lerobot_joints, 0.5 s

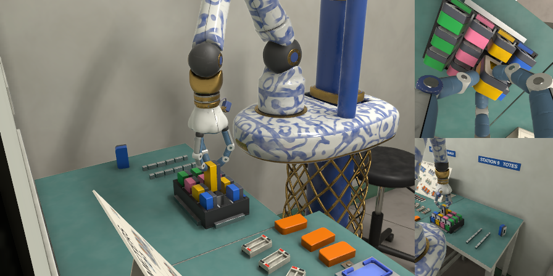R joints -3 24 28 122 -20 39 -47, 396 163 126, -1 -3 -100, -2 100 -3, 23, tips 0 -15 144, 21 9 146, -19 8 146. Torso joints 561. Base. Camera 791 946 553, -41 -83 -38, -89 46 -4
{"j1.pos": -2.9, "j2.pos": 24.4, "j3.pos": 27.6, "j4.pos": 122.3, "j5.pos": -19.6, "j6.pos": 38.8, "j7.pos": -47.2, "grip.pos": 16, "thumb_x.pos": 0.0, "thumb_y.pos": -15.1, "thumb_z.pos": 144.2, "index_x.pos": 21.0, "index_y.pos": 8.5, "index_z.pos": 146.2, "middle_x.pos": -19.2, "middle_y.pos": 7.5, "middle_z.pos": 146.1, "t1.pos": 560.6, "forward.pos": 0.0, "left.pos": 0.0, "turn_left.pos": 0.0}

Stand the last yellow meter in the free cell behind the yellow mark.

{"j1.pos": -3.4, "j2.pos": 28.1, "j3.pos": 27.0, "j4.pos": 123.2, "j5.pos": -24.1, "j6.pos": 35.0, "j7.pos": -43.3, "grip.pos": 6, "thumb_x.pos": 0.0, "thumb_y.pos": -13.8, "thumb_z.pos": 143.7, "index_x.pos": 10.2, "index_y.pos": 5.7, "index_z.pos": 142.3, "middle_x.pos": -7.2, "middle_y.pos": 5.5, "middle_z.pos": 142.1, "t1.pos": 561.2, "forward.pos": -0.1, "left.pos": 0.2, "turn_left.pos": 0.0}
